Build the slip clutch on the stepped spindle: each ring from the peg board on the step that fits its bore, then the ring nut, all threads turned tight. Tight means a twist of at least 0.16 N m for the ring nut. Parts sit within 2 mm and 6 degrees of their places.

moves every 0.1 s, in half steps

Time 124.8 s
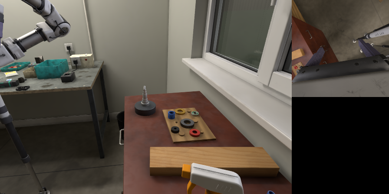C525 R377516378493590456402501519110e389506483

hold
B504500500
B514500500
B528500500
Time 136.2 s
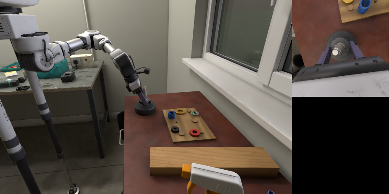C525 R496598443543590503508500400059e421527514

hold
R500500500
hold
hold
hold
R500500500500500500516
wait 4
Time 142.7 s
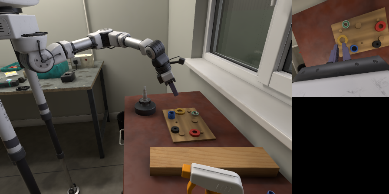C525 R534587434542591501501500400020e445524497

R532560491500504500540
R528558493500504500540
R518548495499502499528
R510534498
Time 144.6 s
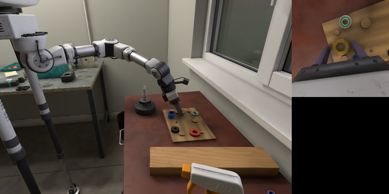C525 R539608432543590499498500400070e450537493

hold
R501500499500500500460
R501500499500500500460
R500500500500500500490
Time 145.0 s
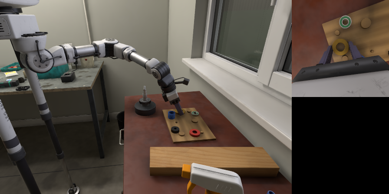C525 R540608432543590500499500400051e450537493

R500500500500500500490
R500500500500500500490
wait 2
R500484500
R497464500
R493436502
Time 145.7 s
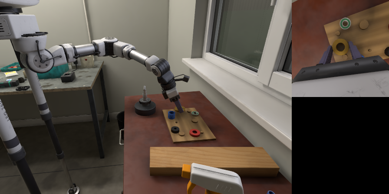C525 R539603432543590500499500400051e449535494

R486416504500498500500
R473404506500496500500
R458404511500496500500
R443410516499494501500
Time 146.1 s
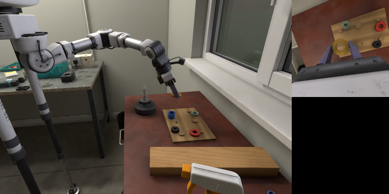C525 R532583434543590501501500400051e445525497

R429420519499494501500
R419430521500494500500
R411442522501494501500
R404458523501494501500
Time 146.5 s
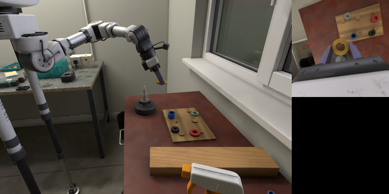C525 R515569438543590503506500400051e433515505

R402476525
R412498523499498501500
R430516518499498501500
R458526511
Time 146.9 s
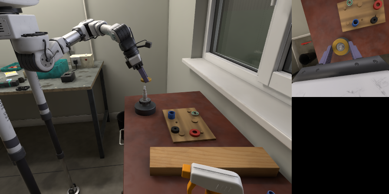C525 R498569442543590503507500400051e419513512

R482526505
R494516500
R499506499
hold
hold
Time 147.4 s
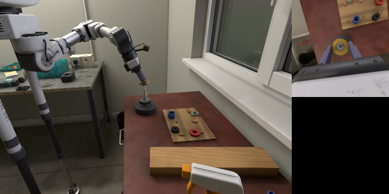C525 R496572443543590503507500400051e418514513

hold
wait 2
R500510503
R500522503
R499532501
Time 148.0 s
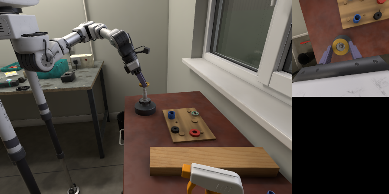C525 R496575443542590503507500400051e418515514

R500538500
R500548500
R500552500
R500552500
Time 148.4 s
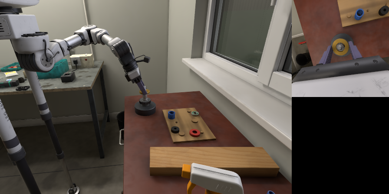C525 R496586443543590503507500400051e419520514

R500546500
R500536500
R500524500
R500520500
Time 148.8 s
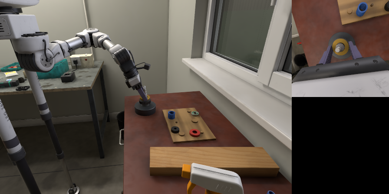C525 R496593443543590503507500400051e420524514

R500516500
R500510500
hold
hold
R500500500500500500500
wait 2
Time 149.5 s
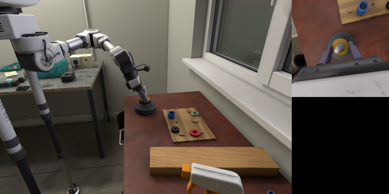C525 R496594443543590503507500400051e421526514

hold
R500500500500500500516
hold
hold
hold
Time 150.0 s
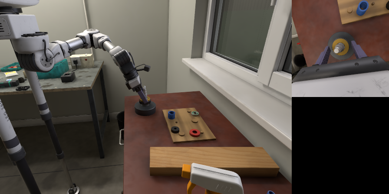C525 R496594443543590503507500400067e421526514

hold
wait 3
R500488500
R500470500
R499446501
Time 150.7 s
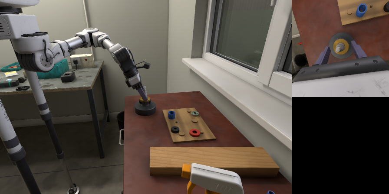C525 R496590443543590503507500400067e420524514

R501430499499498501484
R514422488499494501500
R530430476500492500500
R550466462501488501500
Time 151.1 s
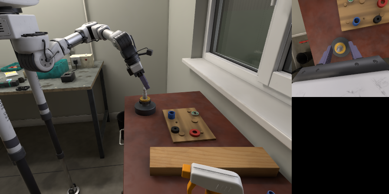C525 R501575440542590505512500401051e422516512

R568506448500484503500
R576530442499482501500
R575538444500482500500
R567548450500482500500
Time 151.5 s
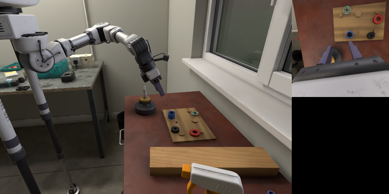C525 R517581428540591510525500403051e441517499

R560560454500484500500
R548568465500486500500
R534566474501490499500
R521554486
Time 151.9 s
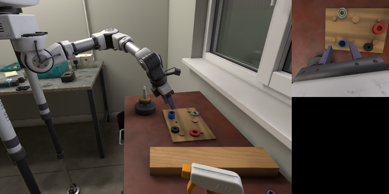C525 R526595421538591514534501406051e453524487

R511536494499498499500
R506518497
R501506499
hold
hold
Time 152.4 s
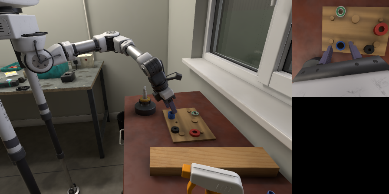C525 R527598421539591514534500406051e455527486

R500512500
R503524500
R503532500
R501532501
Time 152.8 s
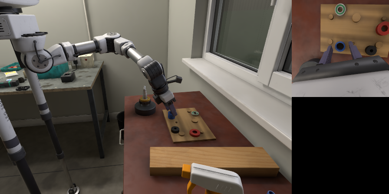C525 R527603421539591514534500406051e455530486

R501528501
R500522500500500500460
R499512499500502500460
R500502500500502500460
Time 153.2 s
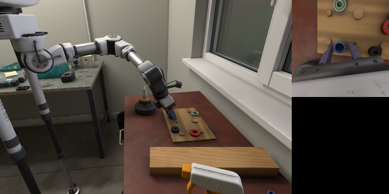C525 R527607421539591514534500406043e456532486

R500498500500500500460
R500500500500500500467
R500500500
hold
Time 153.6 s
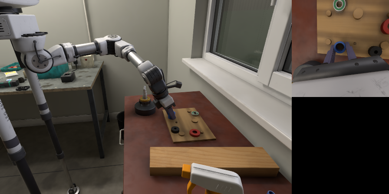C525 R527607421539591514533500406033e455532486

hold
hold
R500484500
R500466500
R496442502500502500500
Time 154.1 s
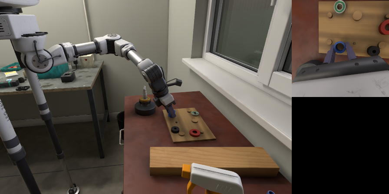C525 R527604421539591514533500406033e455530486

R492424506500504500500
R484410512500506500500
R473406518500508500500
R460410529501510501500
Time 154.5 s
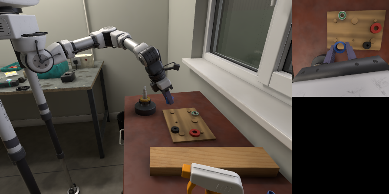C525 R524586423540591512529500404033e450521490

R449418535501512501500
R441428541500512500500
R436438547500510500500
R429454552499510501500
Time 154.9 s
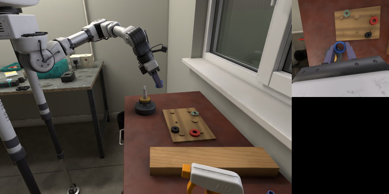C525 R512570432541591509521500402033e437512501

R425472554500508503500
R435498549501506501500
R448518540
R469528523
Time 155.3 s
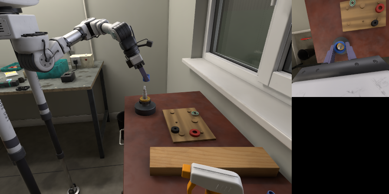C525 R498568441541591507516500401033e421512511

R486526509
R496516502
hold
hold
hold
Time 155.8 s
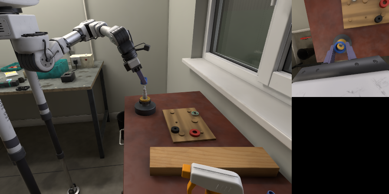C525 R496571443540591507517500401033e420513512

hold
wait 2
R501510501
R503522503
R501534501
